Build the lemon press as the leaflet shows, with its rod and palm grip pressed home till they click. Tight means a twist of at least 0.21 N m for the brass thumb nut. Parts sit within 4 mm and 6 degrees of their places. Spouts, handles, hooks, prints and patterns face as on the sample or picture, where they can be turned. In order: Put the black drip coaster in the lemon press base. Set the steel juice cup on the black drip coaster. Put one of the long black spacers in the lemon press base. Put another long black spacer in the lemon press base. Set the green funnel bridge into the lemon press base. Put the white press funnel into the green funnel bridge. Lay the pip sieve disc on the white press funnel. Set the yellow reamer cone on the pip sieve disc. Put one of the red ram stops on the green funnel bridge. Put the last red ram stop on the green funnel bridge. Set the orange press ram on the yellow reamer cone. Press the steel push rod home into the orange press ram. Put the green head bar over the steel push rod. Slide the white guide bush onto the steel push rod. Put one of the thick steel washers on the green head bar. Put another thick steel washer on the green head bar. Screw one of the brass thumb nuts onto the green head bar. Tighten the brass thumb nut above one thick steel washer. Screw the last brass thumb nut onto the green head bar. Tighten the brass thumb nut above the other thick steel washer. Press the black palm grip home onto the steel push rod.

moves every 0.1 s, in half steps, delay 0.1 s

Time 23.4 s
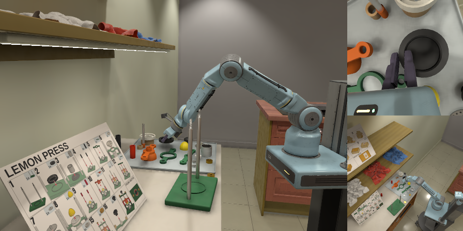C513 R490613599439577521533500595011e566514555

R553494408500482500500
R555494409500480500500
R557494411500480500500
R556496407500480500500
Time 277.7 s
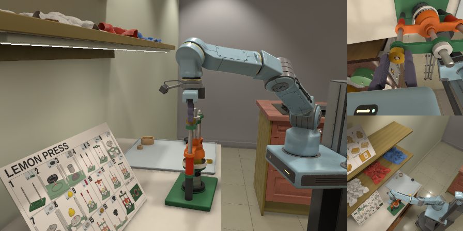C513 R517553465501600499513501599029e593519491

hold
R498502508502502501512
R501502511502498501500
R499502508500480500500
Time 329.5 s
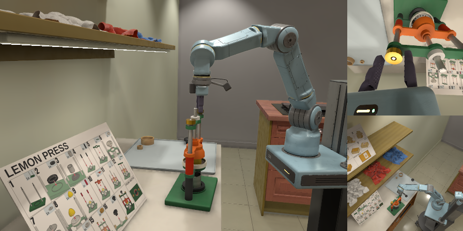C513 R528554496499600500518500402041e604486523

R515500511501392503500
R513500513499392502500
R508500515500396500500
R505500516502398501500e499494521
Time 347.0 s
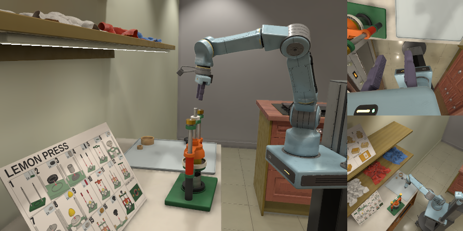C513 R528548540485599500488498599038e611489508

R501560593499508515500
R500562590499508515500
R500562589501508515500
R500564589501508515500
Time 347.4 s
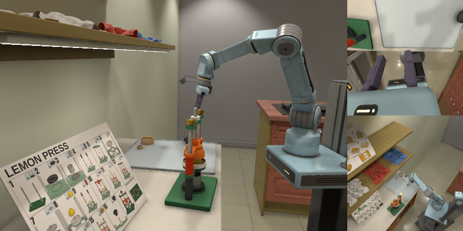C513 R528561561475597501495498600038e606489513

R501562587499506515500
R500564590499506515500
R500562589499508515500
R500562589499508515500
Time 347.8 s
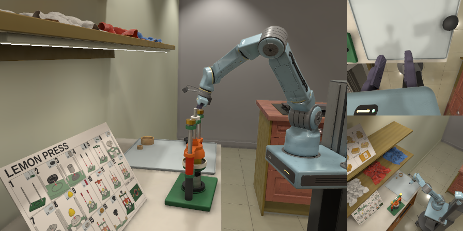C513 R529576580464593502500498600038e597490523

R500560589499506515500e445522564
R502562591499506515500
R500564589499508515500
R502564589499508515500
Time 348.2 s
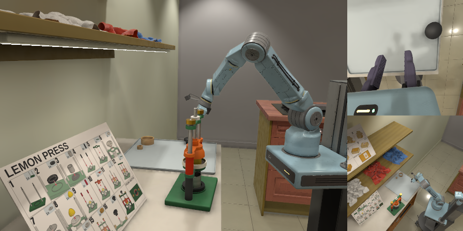C513 R529588597456590504505498600038e585495538

R501560587499506515500
R500552578500506513500
R499546567501506511500
R500536551501504509500
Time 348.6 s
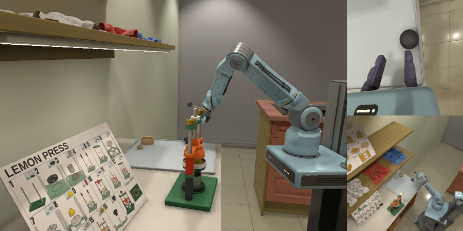C513 R529603619447584507512500599038e573504554

R501528542500502506500
R500518525499502504500
hold
R500500500
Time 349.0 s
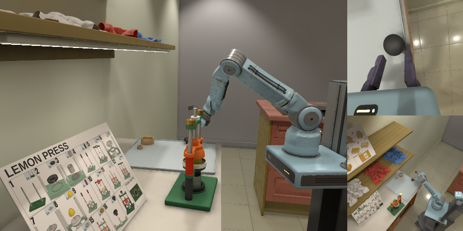C513 R529608626443582507514500599038e568511562

hold
hold
hold
R489508501502500501528
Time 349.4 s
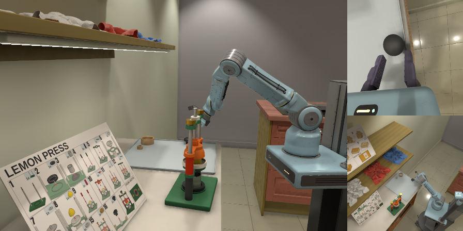C513 R529608626443582508514500599038e568511563

R479518501
R472528501
R474534502
R483536501
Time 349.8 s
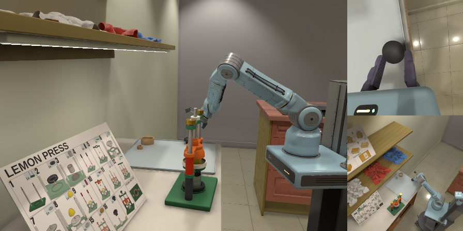C513 R525612626443582508514500599038e565515562

R492536499
R499534497e482532498
R499528497
R501514496
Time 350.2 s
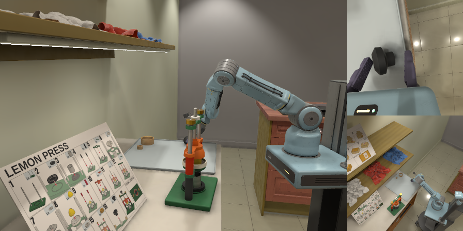C513 R523619626443582508514500599066e561522563

hold
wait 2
R500500500
hold
R498494493
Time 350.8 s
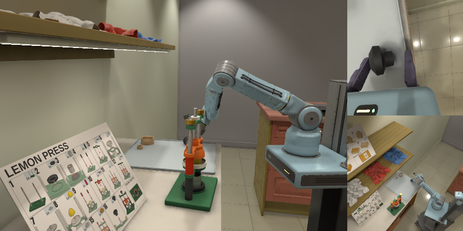C513 R523621626443582508514500599066e560523562

R498484487
R499466491
R499452497500498500500
R501452498503492497500
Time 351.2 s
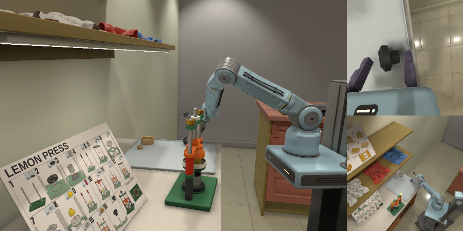C513 R523616624443582508513499599066e562520561

R497458495507484492500
R492474491512470483500
R490488491516458476500
R491496489519452473500
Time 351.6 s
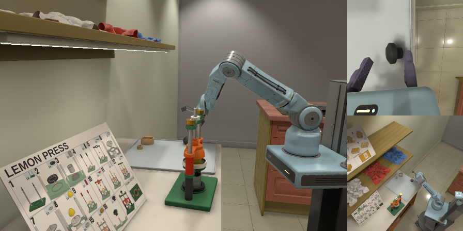C513 R522608623450586505496492600066e566513560

R491500489520450471500
R489502488521450469500e489520482
R489502490520448471500e487522477
R491502489520448471500e488522479
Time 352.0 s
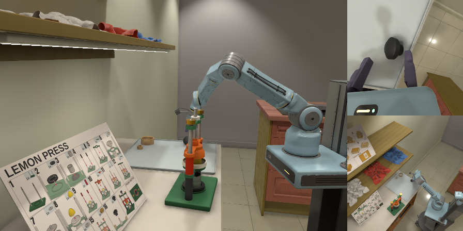C513 R520608620469595503455483588066e565515557

R492502491520450471500
R490502491520450471500
R490502491522448471500
R490502491522450471500
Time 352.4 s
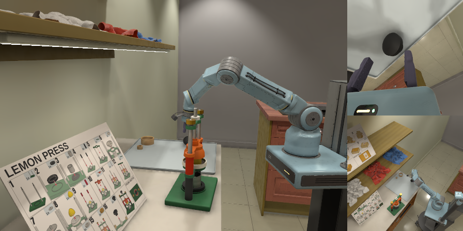C513 R518608618489599510422485561066e563519553

R490500492520450471500
R489500494517456474500
R493500496515464480500
R497500497510478489500
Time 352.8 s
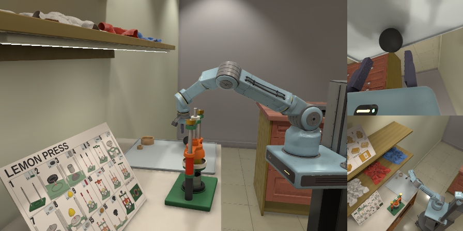C513 R515608617503597523404497527066e561524548

hold
R499500502
hold
R500504500
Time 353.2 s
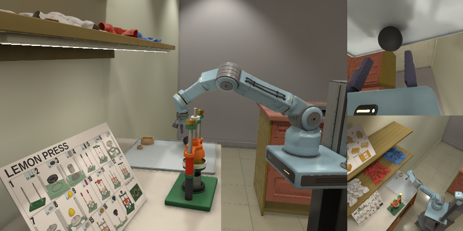C513 R515608617505596526402499521066e560525546

R500516500499502497500
R501530503
R501542503501502498500
R501544503500502500500
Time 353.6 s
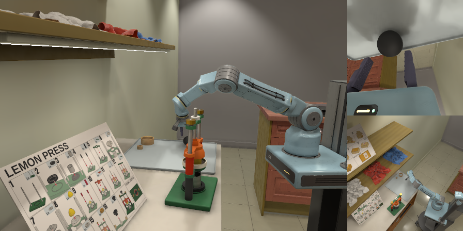C513 R515613617507596526402501522066e559528547

R503540499
R504530499
R503514499
R500504500
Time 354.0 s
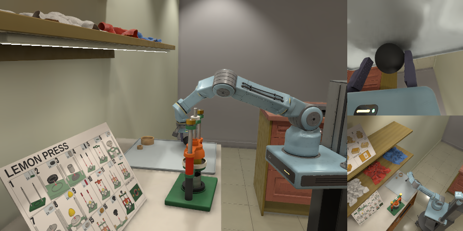C513 R516621617507596526403501523066e557532547

hold
hold
R500500500500500500465
hold
hold
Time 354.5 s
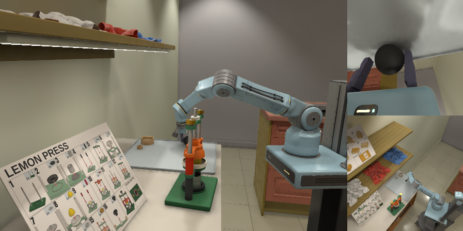C513 R516621617507596525403501523065e557532547

hold
hold
hold
hold
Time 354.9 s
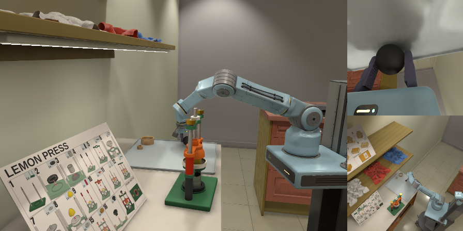C513 R516621617507596525403501523049e557532547

hold
R502492501
R502476501
R502454492e511476487
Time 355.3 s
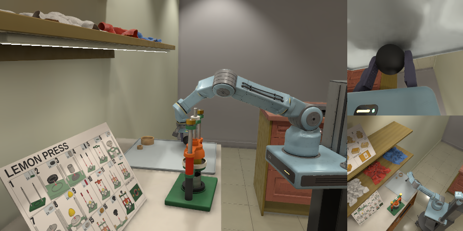C513 R516620617507596525403501523048e557532547

R504436480497502501500e520460479
R508430456492504504500e530444474
R514432431487508508500e541432465
R516438413482510509500e547432459
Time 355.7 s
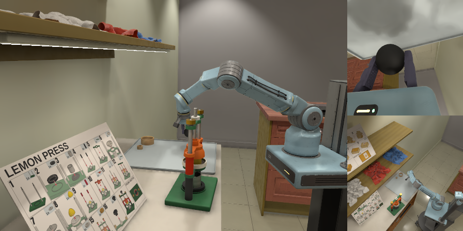C513 R517606610505598522403499525048e562523543

R517438409482510511500
R517438409482510511500
R518438407480510510500
R516440406480510508500
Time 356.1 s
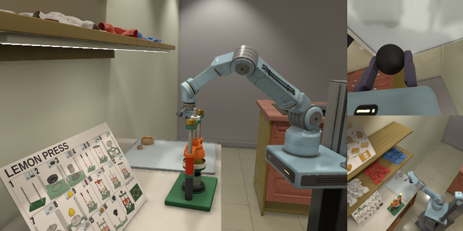C513 R521592590497600508406495533048e573508534

R515438408482512509500
R517438409482512511500
R517436409482510511500
R518436407480510510500e569456474
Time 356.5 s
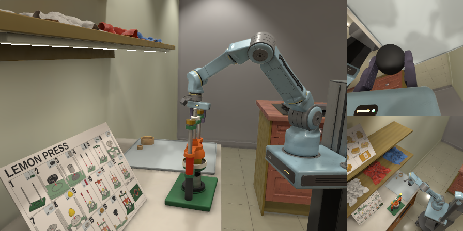C513 R525578569489599494410493542048e588495528

R516438406480510508500
R515438408482510509500
R515436408482510511500
R516440406482510511500
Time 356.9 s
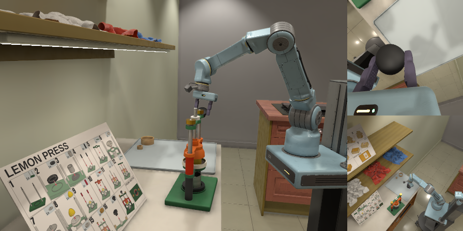C513 R528564549481596482414492550048e604486523

R512444405480512510500
R507446401479512512500
R503450400479512512500
R503454396479512512500e550490483
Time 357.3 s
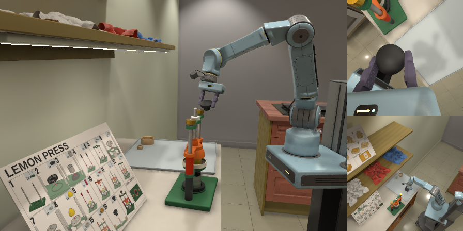C513 R531552527470591470419493559048e619480521

R499460394477512513500e545496477
R498462392476512515500
R495464393477512513500
R491468400479512512500
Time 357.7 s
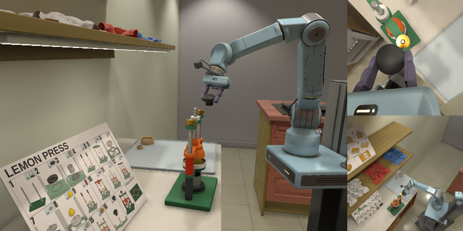C513 R531544506460582460425496566048e629478516

R483476410481512513500
R478490438484508510500
R473504472492504506500
R478510497
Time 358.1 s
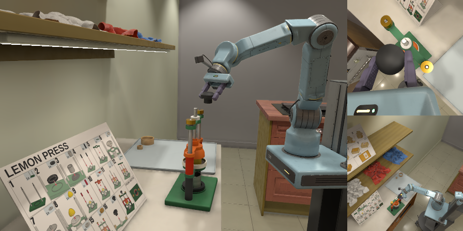C513 R527539487449571452431500573048e632481510

R489506503
hold
hold
hold
R496500499
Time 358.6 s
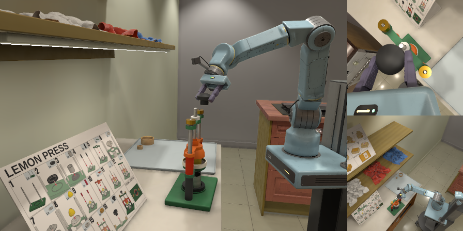C513 R524540487448571452432500573048e629482508

R490502497
R489502496
R490502499498500499500
R490502499
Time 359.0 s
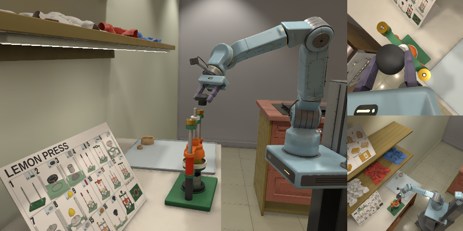C513 R522540486449571452432500573048e628483508

R488502498499500502500
R489502496
R490502497
R490502497
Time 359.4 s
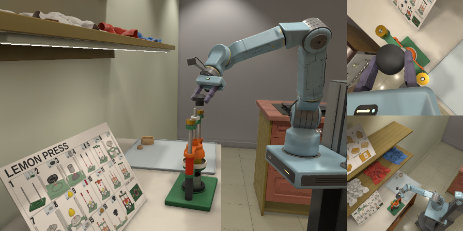C513 R520541486448570452432500573048e626484507

R489502496
R488500498
R490502499
R494506498
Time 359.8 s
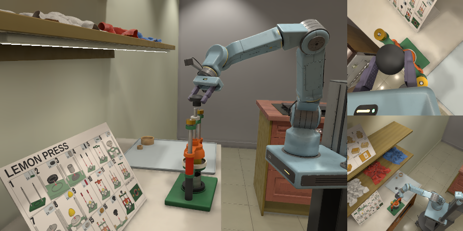C513 R517541485448570451432500573048e624486506

R499510497
R499512496
R499512497
R500510500
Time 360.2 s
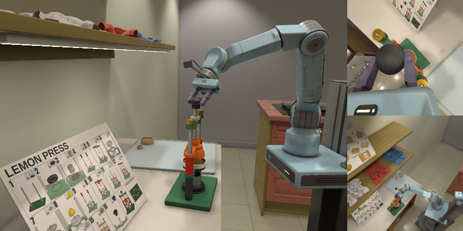C513 R517543484448570452432500573048e623487505

R500512500
R501512498
R500510500
R500510500e498506493
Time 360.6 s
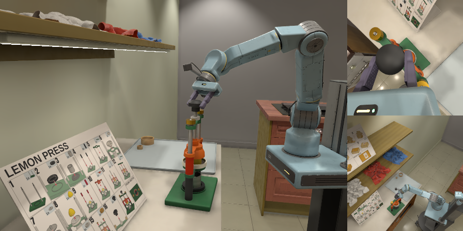C513 R517545485448570452432500573048e622487504

R500512500e499506491
R501516498500500500500
R500498500
hold
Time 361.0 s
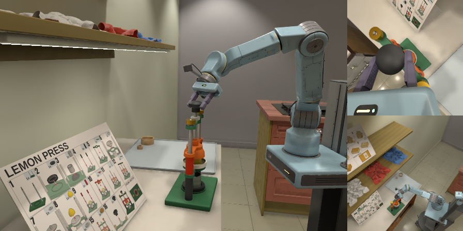C513 R517546485448569450432501573048e622487504

R499496497
hold
hold
hold
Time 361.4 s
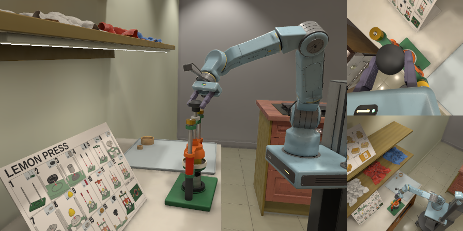C513 R517545485448570451432500573048e622487504

R500504500
R500508500
R500512500
R500514500
R499518497
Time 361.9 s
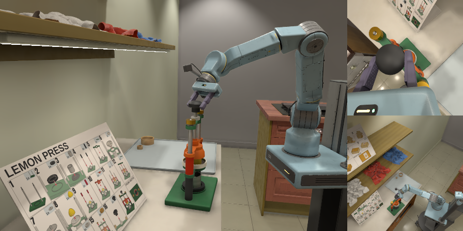C513 R517546485448570451432500573048e622487504

R499522497
hold
hold
R499514497
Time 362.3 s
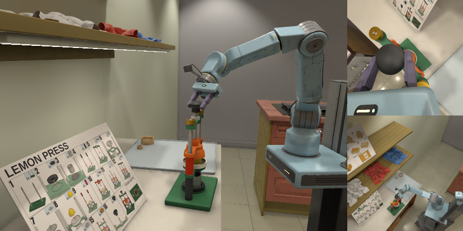C513 R517546485448569450432501573048e621487504

R499506497
R499500497
R499494497
hold
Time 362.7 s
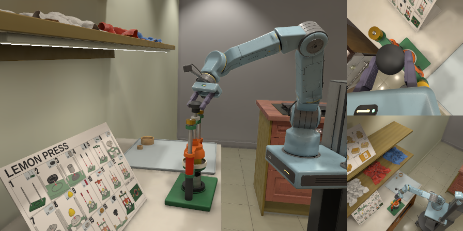C513 R517546485448570451432500573048e622487504

R500494500
hold
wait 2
R500500500
R500502500
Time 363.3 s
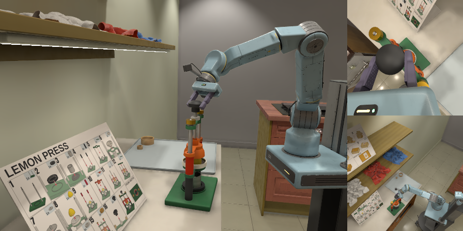C513 R517546485448570452432500573048e622487504

hold
hold
R503500499500500500523
hold
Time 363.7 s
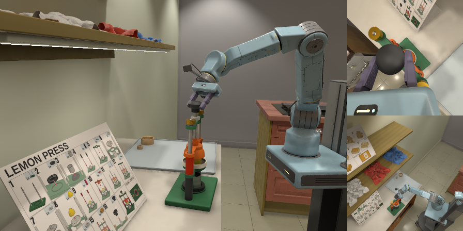C513 R517546485448570451432500573048e622487504

hold
R500500500
R500498500
R497488501
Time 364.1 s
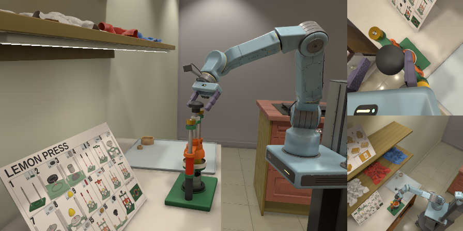C513 R517546485448570452432500573072e622487504

R497476503
R496458505
R499444508
R503434522
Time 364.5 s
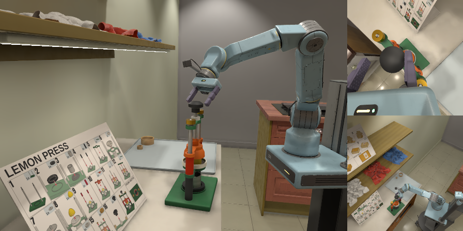C513 R516541485448570451432500573072e622486505

R510434539
R543450543
R575474535e572458549
R582488525e577464548
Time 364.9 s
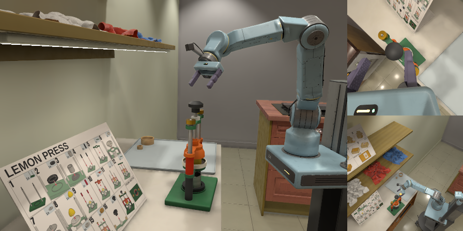C513 R520528492448570451432500573072e628480513

R570498517e567470547
R551502512e547480536
R534502507
R516502503
